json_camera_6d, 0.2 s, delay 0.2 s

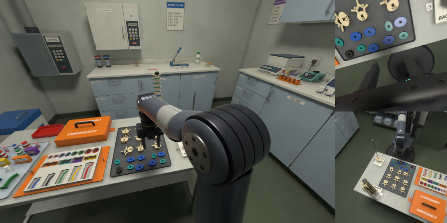R -76 157 600, 0 85 52, 98 -11 18, 54. Base. Head -12 32. Camera 623, 0 -85 -53
{"arm": {"position": [-0.076, 0.157, 0.600], "rotation": [-0.211, -0.513, 0.832, 0.977, -0.109, 0.181], "gripper": 0.054}, "base": [0.000, 0.000, 0.000], "head": [-0.217, 0.559]}

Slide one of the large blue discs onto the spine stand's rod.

{"arm": {"position": [-0.075, 0.189, 0.619], "rotation": [-0.211, -0.513, 0.832, 0.977, -0.109, 0.181], "gripper": 0.054}, "base": [0.000, 0.000, 0.000], "head": [-0.216, 0.559]}
